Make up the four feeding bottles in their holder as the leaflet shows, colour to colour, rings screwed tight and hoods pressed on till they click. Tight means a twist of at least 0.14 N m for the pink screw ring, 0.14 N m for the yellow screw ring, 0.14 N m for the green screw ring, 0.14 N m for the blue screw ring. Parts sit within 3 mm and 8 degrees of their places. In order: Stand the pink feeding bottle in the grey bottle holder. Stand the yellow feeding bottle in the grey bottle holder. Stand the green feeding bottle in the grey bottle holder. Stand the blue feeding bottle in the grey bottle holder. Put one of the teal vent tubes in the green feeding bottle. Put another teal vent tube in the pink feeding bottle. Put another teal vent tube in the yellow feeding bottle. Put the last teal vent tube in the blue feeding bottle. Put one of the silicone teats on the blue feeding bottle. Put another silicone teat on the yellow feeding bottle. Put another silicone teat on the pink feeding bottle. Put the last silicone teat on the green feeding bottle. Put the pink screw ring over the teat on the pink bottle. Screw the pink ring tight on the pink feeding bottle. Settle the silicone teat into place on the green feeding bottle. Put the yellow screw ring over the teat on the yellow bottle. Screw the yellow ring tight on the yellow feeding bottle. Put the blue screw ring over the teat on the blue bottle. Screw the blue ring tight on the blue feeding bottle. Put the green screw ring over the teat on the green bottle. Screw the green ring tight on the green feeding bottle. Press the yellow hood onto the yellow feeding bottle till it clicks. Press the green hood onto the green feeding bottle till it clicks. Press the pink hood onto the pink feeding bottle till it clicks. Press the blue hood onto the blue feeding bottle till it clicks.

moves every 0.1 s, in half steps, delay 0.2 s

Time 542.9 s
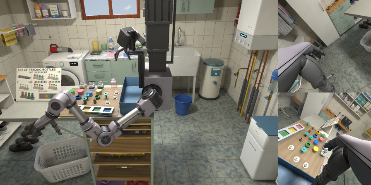C528 R464630641500600500400500503096t515488623i526605624m505606625r484606622l460602603e532630688 L376665447500600500600500497096t515512623i526395624m505394625r484394622l460398603e446682457

hold
R500498500e500498500 L500498500
R500492500e500490500 L500492500e500490500
R500482500e500482500 L500482500e500482500
R500472500e499472502 L500472500e500472500
R500462500e499464502 L500464500e500464500
R500456500e507452498 L500456500e500456500
R500448500e523434491 L500448500e496450502
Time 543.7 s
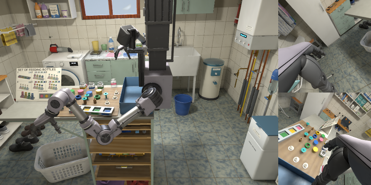C528 R464625641500600500400500503096t515488623i526605624m505606625r484606622l460602603e532624688 L376661447500600500600500497096t515512623i526395624m505394625r484394622l460398603e446676457

R500448500e528432489 L500448500e495450503
R500456500e508452497 L500456500e499458502
R498460499e496462502 L500460500e500460500
R498460499e495464503 L500460500e501460498
R500456500e500456500 L500456500e500456500
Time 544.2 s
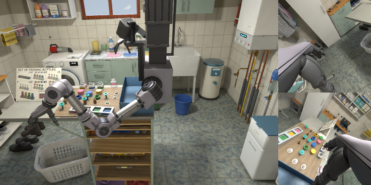C528 R464612641500600500400500503096t515488623i526605624m505606625r484606622l460602603e536609687 L376647447500600500600500497096t515512623i526395624m505394625r484394622l460398603e446664457

R500456500e501456498 L500456500e500456500
R500458500e499458502 L500458500e500458500
R500458500e500458500 L500458500e500458500
R500458500e499458502 L500458500e500458500
R500456500e503454500 L500458500e500458500
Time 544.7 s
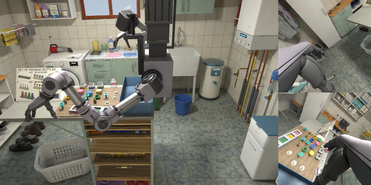C528 R464601641500600500400500503096t515488623i526605624m505606625r484606622l460602603e536598687 L376637447500600500600500497096t515512623i526395624m505394625r484394622l460398603e446653457

R500458500e499458502 L500460500e500458500
R500460500e495464503 L500460500e500460500
R500460500e497460500 L500458500e500458500
R500460500e500458500 L500458500e500458500
R500458500e503456500 L500458500e500458500
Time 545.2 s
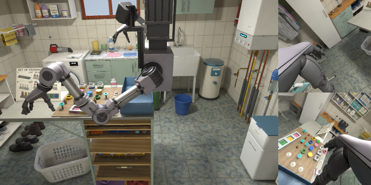C528 R464590641500600500400500503096t515488623i526605624m505606625r484606622l460602603e536587687 L376626447500600500600500497096t515512623i526395624m505394625r484394622l460398603e446642457

R500456500e503456500 L500458500e500458500
R500456500e501456498 L500458500e500456500
R500458500e496460502 L500458500e500458500
R500460500e496460502 L500458500e500458500
R500458500e500458500 L500458500e500458500
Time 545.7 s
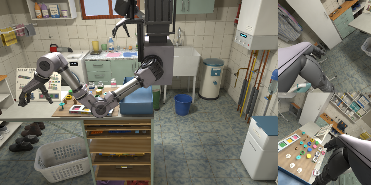C528 R464579641500600500400500503096t515488623i526605624m505606625r484606622l460602603e536576687 L376615447500600500600500497096t515512623i526395624m505394625r484394622l460398603e446630457

R500456500e501456498 L500456500e500456500
R500458500e500458500 L500458500e500458500
R500460500e497460500 L500460500e500458500
R500464500e488470505 L500464500e503462500
R500472500e468490512 L500472500e507468498
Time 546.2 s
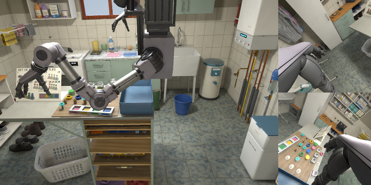C528 R464568641500600500400500503096t515488623i526605624m505606625r484606622l460602603e536565687 L376604447500600500600500497096t515512623i526395624m505394625r484394622l460398603e446619457

R500482500e474496509 L500482500e505478497
R498492499e492494503 L500492500
R500498500
hold
hold
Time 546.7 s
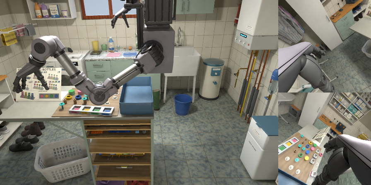C528 R464563641500600500400500503096t515488623i526605624m505606625r484606622l460602603e532563688 L376599447500600500600500497096t515512623i526395624m505394625r484394622l460398603e447615457

hold
hold
Rr501484501l501495502
Rr504456492l506472506
Rr505439465l512443490
Rr503453448l511443461
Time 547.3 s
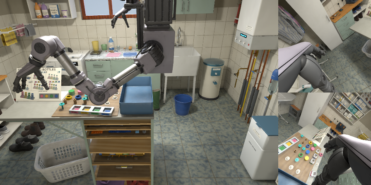C528 R464563641500600500400500503096t515488623i526605624m505606625r485596623l461598605e532563688 L376598447500600500600500497096t515512623i526395624m505394625r484394622l460398603e446615457

Rr501479458l506468454
Rl501493470
Rr500499494l500501488
Rr500501496
hold
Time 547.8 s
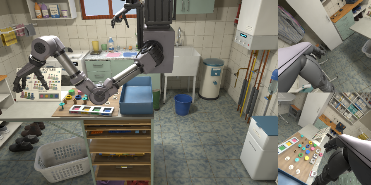C528 R464563641500600500400500503096t515488623i526605624m505606625r489539570l473537563e532563688 L376598447500600500600500497096t515512623i526395624m505394625r484394622l460398603e446615457

R500502494496500499500
R496504486490502497500
R493506478483502496500
R492508472477504493500
R490510462471504491500
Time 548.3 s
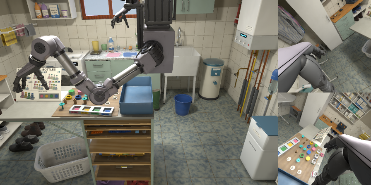C528 R464563639502600495400502504096t515488623i526605624m505606625r489540566l473537560e531562688 L376598447500600500600500497096t515512623i526395624m505394625r484394622l460398603e446615457

R491510455465506489500
R490508450459510483500
R490506444453512478500
R490504441447516473500
R490500438442518469500
